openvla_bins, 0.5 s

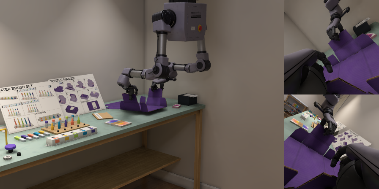R 104 -13 3032, -30 95 3, -83 -25 -50, 27, tips 15 17 108, 23 74 110, 5 43 74, -11 40 67, -27 38 60. L -65 24 2842, 11 86 49, -32 50 -81, 27, tips 15 -17 109, 23 -74 109, 5 -44 74, -11 -41 67, -27 -38 60. Base. Camera 693, 0 -98 -19

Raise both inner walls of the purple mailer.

126 126 137 130 120 123 35 128 129 128 128 128 128 128 128 128 128 127 128 128 128 128 144 124 145 126 118 127 34 128 127 128 128 128 128 128 128 128 128 128 127 128 128 128 128 128 128
